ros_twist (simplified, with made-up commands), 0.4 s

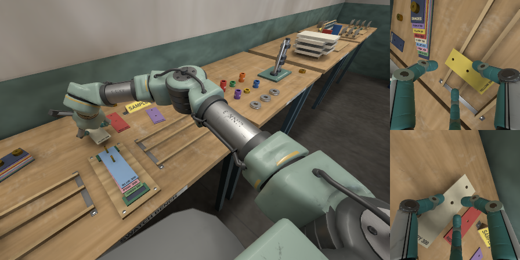R 723 33 47, 61 14 -78, 57 -75 32, 40, tips 0 -31 146, 18 11 144, -25 20 147. L 467 333 79, 50 7 -87, -30 -92 -25, 72, tips 0 44 146, 38 -22 146, -38 -22 147. Base. Camera 97 -42 465, 63 -40 -67, -53 -85 0

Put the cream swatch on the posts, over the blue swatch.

right_twist: {linear: {x: -0.152, y: -0.052, z: 0.096}, angular: {x: 0.05, y: 0.04, z: -0.08}}
right_gripper: {position: 0.025}
right_thumb: {thumb_x: 0.000, thumb_y: 0.000, thumb_z: 0.000}
right_index: {index_x: 0.000, index_y: 0.000, index_z: 0.000}
right_middle: {middle_x: 0.000, middle_y: 0.000, middle_z: 0.000}
left_twist: {linear: {x: 0.000, y: 0.000, z: 0.000}, angular: {x: 0.00, y: 0.00, z: 0.00}}
left_gripper: {position: 0.072}
left_thumb: {thumb_x: 0.000, thumb_y: 0.000, thumb_z: 0.000}
left_index: {index_x: 0.000, index_y: 0.000, index_z: 0.000}
left_middle: {middle_x: 0.000, middle_y: 0.000, middle_z: 0.000}
cmd_vel: {linear: {x: 0.000, y: 0.000}, angular: {z: 0.000}}
